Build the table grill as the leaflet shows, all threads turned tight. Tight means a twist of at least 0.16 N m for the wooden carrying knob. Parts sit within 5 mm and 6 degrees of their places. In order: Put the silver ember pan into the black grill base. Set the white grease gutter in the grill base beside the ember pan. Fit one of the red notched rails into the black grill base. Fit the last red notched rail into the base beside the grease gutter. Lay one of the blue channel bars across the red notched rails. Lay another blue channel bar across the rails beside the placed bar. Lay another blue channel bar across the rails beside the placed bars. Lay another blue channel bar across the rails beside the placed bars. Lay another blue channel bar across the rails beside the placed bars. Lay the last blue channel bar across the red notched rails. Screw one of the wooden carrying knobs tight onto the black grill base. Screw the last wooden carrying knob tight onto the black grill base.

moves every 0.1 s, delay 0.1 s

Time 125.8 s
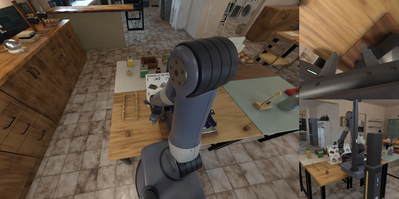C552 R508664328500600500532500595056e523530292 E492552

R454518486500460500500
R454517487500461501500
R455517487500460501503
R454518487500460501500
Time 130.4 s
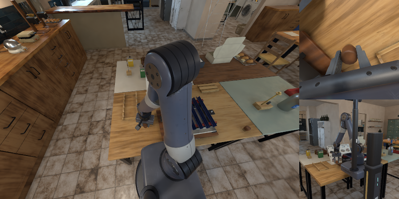C552 R496669322499600499401499516034e512533296 E492552

R549477512
R548478513501499499500
R545480511
R536483509
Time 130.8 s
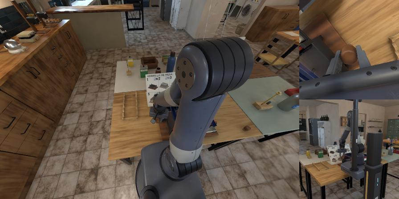C552 R517660327499600500401499515034e527528288 E492552

R524488506
R512494504
R505498502
hold
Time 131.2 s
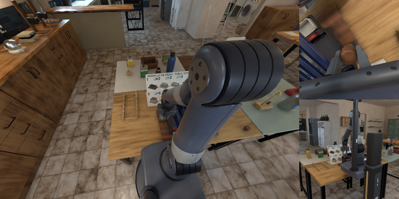C552 R526656329499600500401499515034e532526282 E492552

R500500500
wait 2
R501504507
R501508513
R501511515
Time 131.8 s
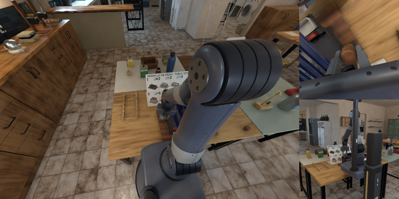C552 R526656331500600500401500515034e532527284 E492552

R501512512
R501513507
R501512503
R501512500
